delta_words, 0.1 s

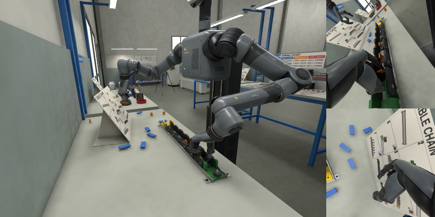R -215 221 1029, 35 83 44, -54 56 -63, 25, tips 17 17 123, 26 75 125, 6 44 75, -13 41 66. L 147 383 591, -10 99 -3, 61 4 -79, 21, tips 17 -20 123, 26 -72 125, 6 -44 75, -13 -40 67. Base. Camera 410, -1 27 96, 100 3 0

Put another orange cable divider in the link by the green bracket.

R right 0t500500500i500500500m500500500r500500499 L left 1 down 2 away 1 cw 2 open 1t501500500i500500500m500500499r500500500 B500500500
